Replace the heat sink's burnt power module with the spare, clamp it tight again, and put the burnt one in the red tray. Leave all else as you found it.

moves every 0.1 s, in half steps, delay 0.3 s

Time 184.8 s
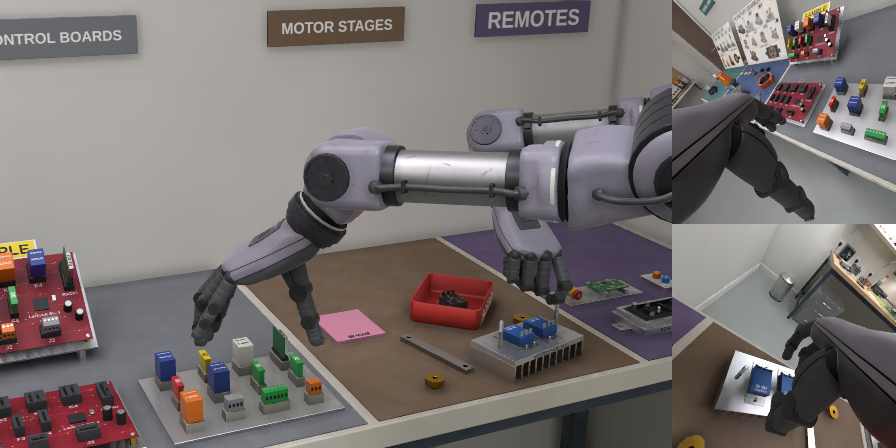C519 R573637575500600500532500405025t516519608i523574609m505544574r489540566l473538559e627562561 L484616497500600500599500483096t515512623i526395624m505394625r484394622l460398603e575552447

R407500493499616501500t500501500
R410500493500614503500t500502500
R417500492500606503500t500501500
R436506495500582503500t500500499i500497499m500500499r500500499
R458516497501556501500t500499500i500499500m500500499r500501500
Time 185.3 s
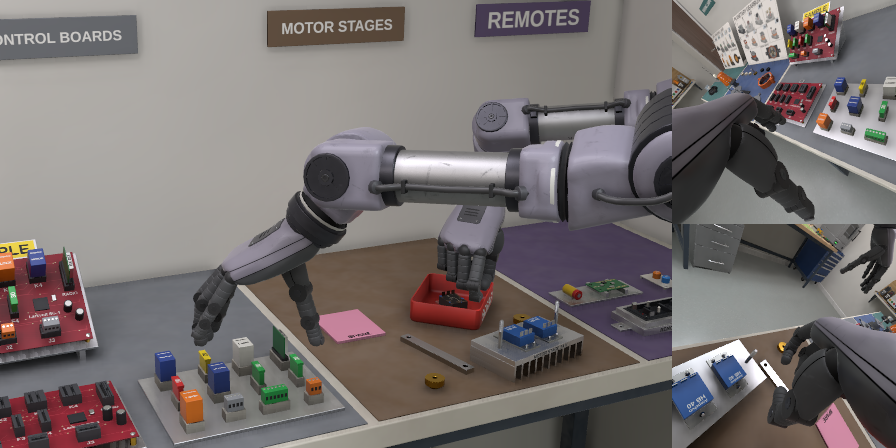C519 R551636574501600499443500417017t516524608i523568609m505543574r489540566l473538559e629561563 L484616497500600500599500483096t515512623i526395624m505394625r484394622l460398603e575552447

R477546500503530503500t500501500i500499500r500500499
R490574498503514503500t501506499i500496499m500500498r500500498l500500498
R496576499t500501500i500501500m500500501r500500501l500499500
R499560499i500502501r500500501l500500501
R500530500l500500501
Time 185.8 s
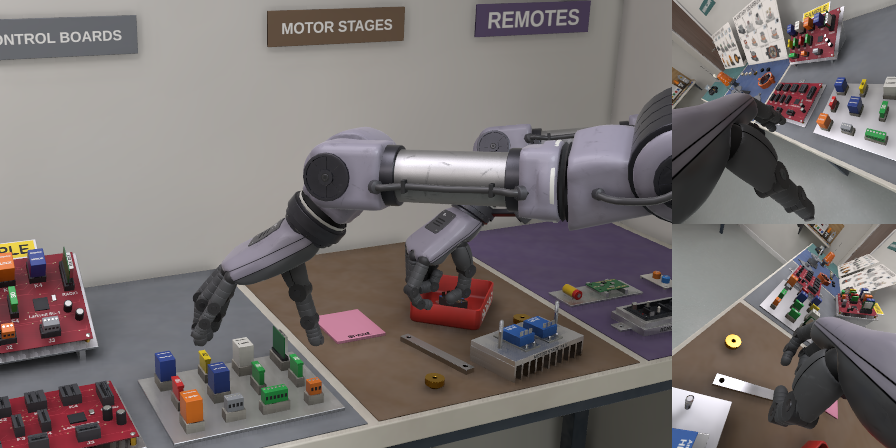C519 R539642573500600499409499459015t516525608i523566609m505543573r489540565l473538559e629565554 L484616497500600500599500483096t515512623i526395624m505394625r484394622l460398603e575552447

hold
hold
hold
R501516499
R503530500t500502500i500498500
R501536499500500497500t500505500i500495500
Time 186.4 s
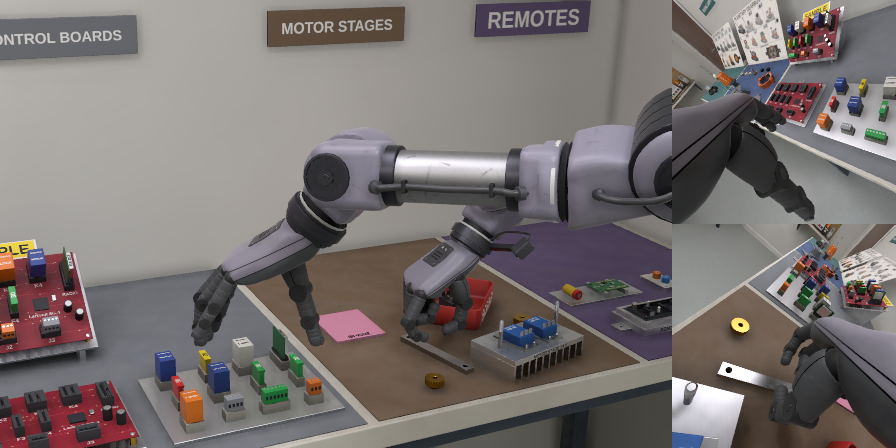C519 R539653573499600500408499460014t516526608i523567610m505543574r489540566l473537560e622565551 L484616497500600500599500483096t515512623i526395624m505394625r484394622l460398603e575552447

R500530500
R500520500i500495500
Ri500495500
Rt500497500i500495500
Rt500496500i500495500
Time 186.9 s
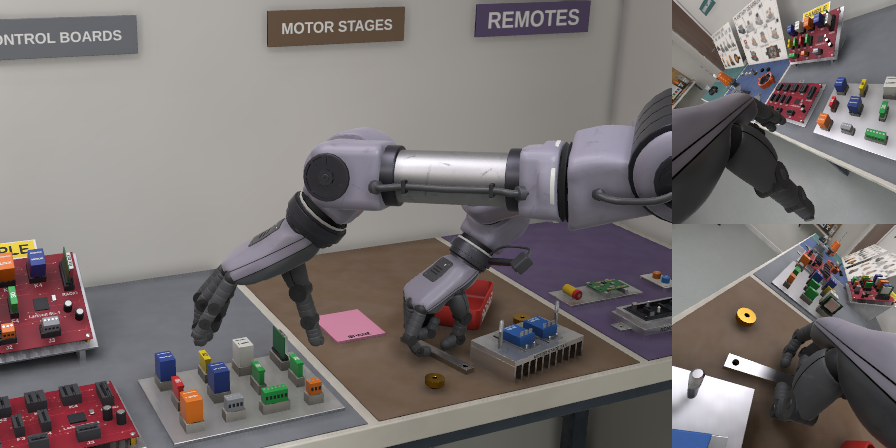C519 R539659573500600500408500460009t516530608i522563610m505543574r489540566l473537560e617564551 L484616497500600500599500483096t515512623i526395624m505394625r484394622l460398603e575552447

Rt500501500i500499499
Rt501507498i500496497m500500498r500500498l500500498
Rt501511496i500493495m500500497r500500497
Ri500492495m500500497r500500497l500500497
Rt501510497i499491496m500500497r500500497
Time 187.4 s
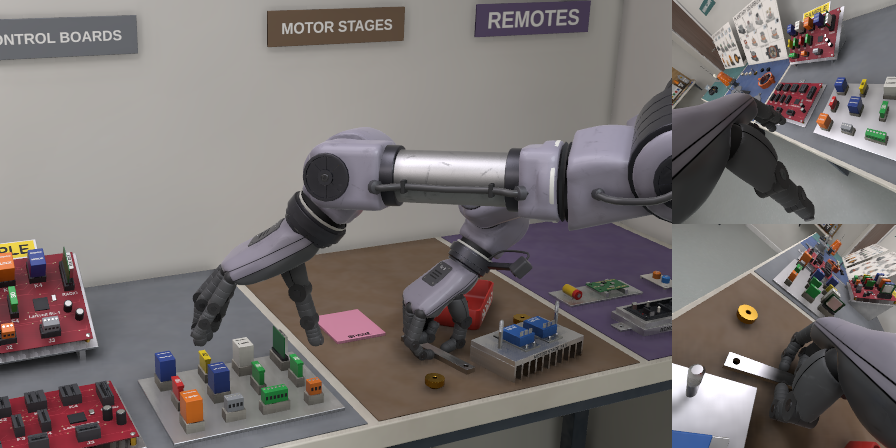C519 R539660573500600500408500460007t516528608i522557610m505543574r489540566l473537560e616564551 L483616497500600500599500483096t515512623i526395624m505394625r484394622l460398603e575552447

Rm500500497r500500497l500500498
R499496499i499491495m500500497r500500497l500500498
R500482500m500500497r500501497l500500498
R500462500
R501428501i499490494m500500497r500501497l500501498
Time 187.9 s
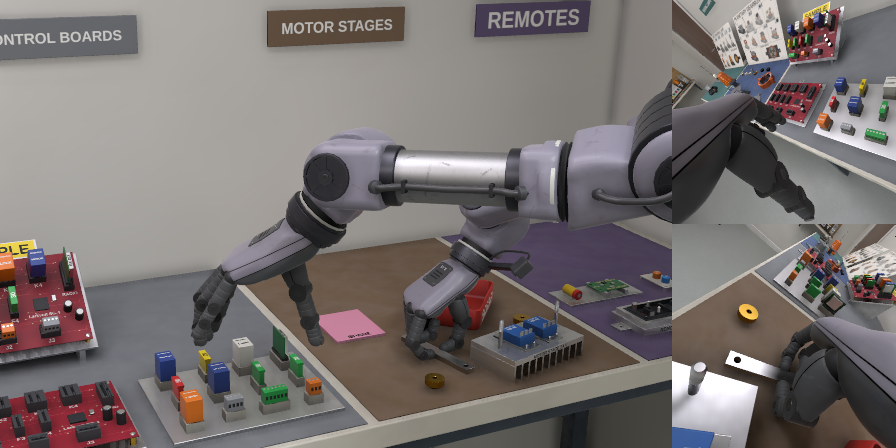C519 R539660573500600500408500460004t515531608i522557609m505544570r489540561l473537556e616564551 L484616497500600500599500483096t515512623i526395624m505394625r484394622l460398603e575552447

R500402500
R503406500501494501500m500500497r500501498l500501498
R508430500500486503500
R524462499499466501500
R541484499499442499500m500501499r500501500l500501499
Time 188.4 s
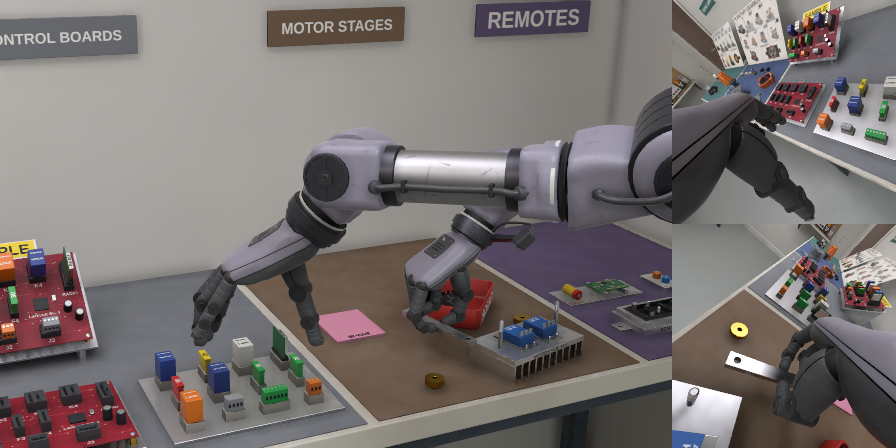C519 R539647573500600500408500460004t515531608i522557610m505544565r488542557l473538553e626565552 L484616497500600500599500483096t515512623i526395624m505394625r484394622l460398603e575552447

R559500498499414499500
R572506496499396499500
R581508497499388499500
R581508497499388499500
R576508495499394499500
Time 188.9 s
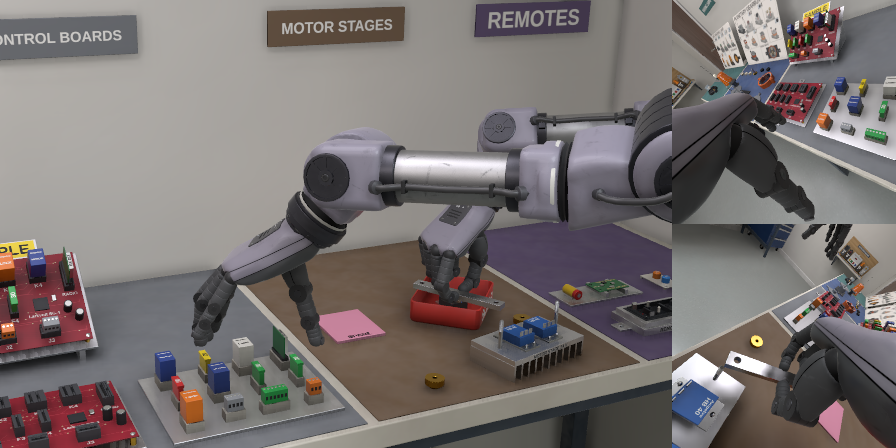C519 R547637572500600501431500428004t515531608i522557610m505544563r488543556l472539551e631563560 L484616497500600500599500483096t515512623i526395624m505394625r484394622l460398603e575552447

R569508496499402499500
R554506498499424499500
R534504497499450499500
R516502499500476497500
hold
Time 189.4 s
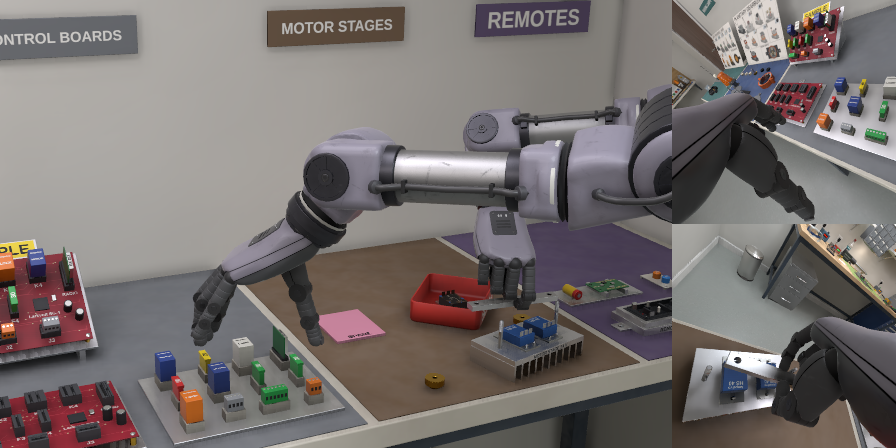C519 R567639571499600501517501401004t515531608i522557610m505545563r488543556l472540551e625562560 L484616497500600500599500483096t515512623i526395624m505394625r484394622l460398603e575552447

hold
hold
hold
R503500500
R503502500500498500500
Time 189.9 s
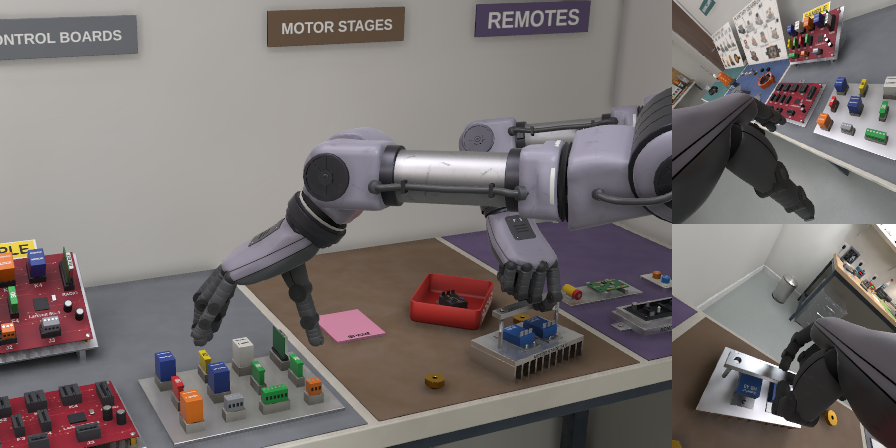C519 R572640571500600500539500408004t515531608i522557610m505545563r488543556l472540551e624563557 L484616497500600500599500483096t515512623i526395624m505394625r484394622l460398603e575552447

R503504500
R500508500
R499510501
R500510500
R500510500
R500510500
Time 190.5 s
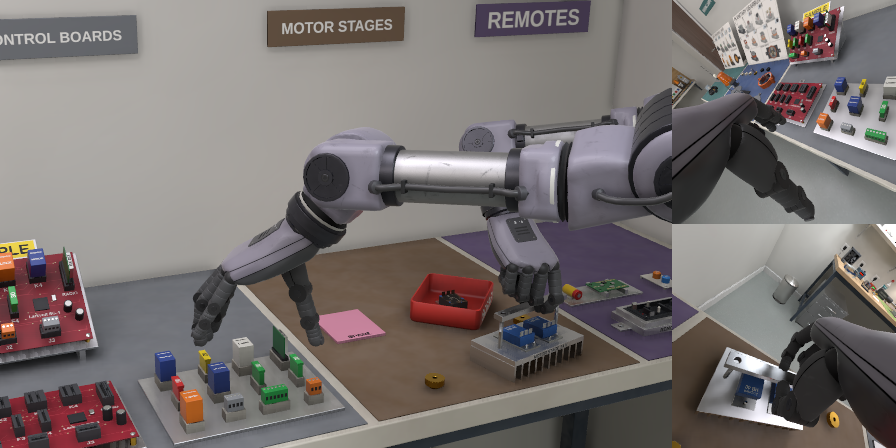C519 R572641571500600500540500408004t515531608i522557610m505545563r488543556l472540551e623563557 L484616497500600500599500483096t515512623i526395624m505394625r484394622l460398603e575552447

R500510500
R500510500
R500510500
R500510500
R500510500
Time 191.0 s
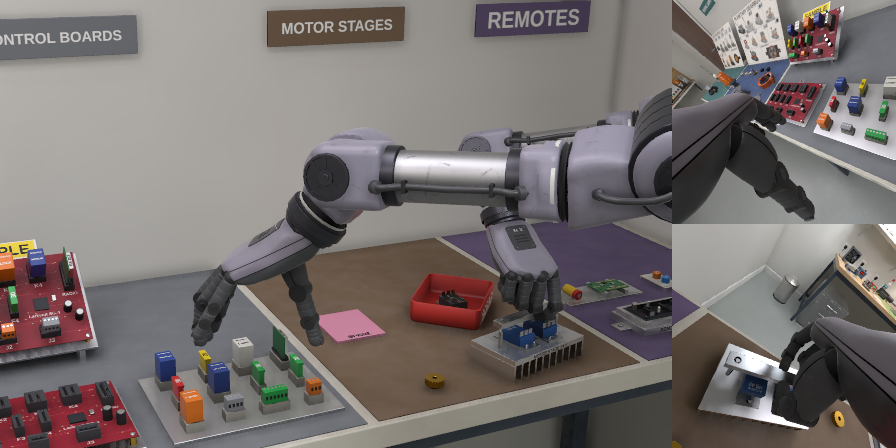C519 R572644571500600500540500408004t515531608i522557609m505545563r488543556l472540551e622563556 L484616497500600500599500483096t515512623i526395624m505394625r484394622l460398603e575552447

R500510500
R500508500
R500508500
hold
hold
